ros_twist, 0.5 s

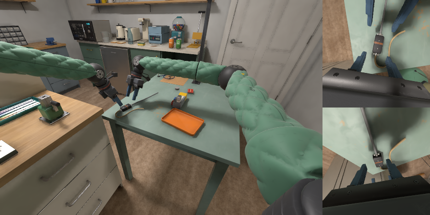R 881 -177 69, -16 41 -90, -93 -36 0, 56. L 846 -88 73, 13 -35 -93, -94 -35 0, 56. Camera 144 -40 484, 75 -35 -57, -42 -91 0

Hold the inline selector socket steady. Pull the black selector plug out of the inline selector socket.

right_twist: {linear: {x: -0.021, y: 0.040, z: -0.090}, angular: {x: 0.00, y: 0.00, z: 0.00}}
right_gripper: {position: 0.047}
left_twist: {linear: {x: 0.010, y: -0.032, z: -0.096}, angular: {x: 0.00, y: 0.00, z: 0.02}}
left_gripper: {position: 0.048}
